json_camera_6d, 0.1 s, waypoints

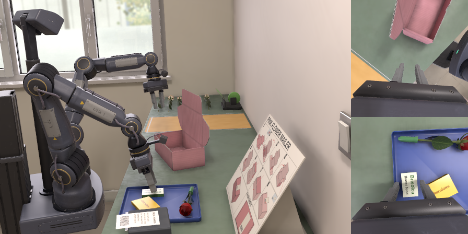R -77 232 1382, 31 92 25, 5 24 -97, 56. L -80 -55 1932, 17 98 7, -82 18 -54, 30. Base. Camera 602, -5 -97 -25
{"right": {"position": [-0.077, 0.232, 1.382], "rotation": [0.948, -0.318, -0.028, 0.052, 0.242, -0.969], "gripper": 0.056}, "left": {"position": [-0.080, -0.055, 1.932], "rotation": [0.546, -0.033, -0.837, -0.821, 0.180, -0.542], "gripper": 0.030}, "base": [0.000, 0.000, 0.000]}

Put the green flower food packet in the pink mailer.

{"right": {"position": [-0.076, 0.252, 1.386], "rotation": [0.948, -0.317, -0.028, 0.052, 0.242, -0.969], "gripper": 0.056}, "left": {"position": [-0.080, -0.055, 1.932], "rotation": [0.560, -0.036, -0.827, -0.810, 0.185, -0.557], "gripper": 0.030}, "base": [0.000, 0.000, 0.001]}
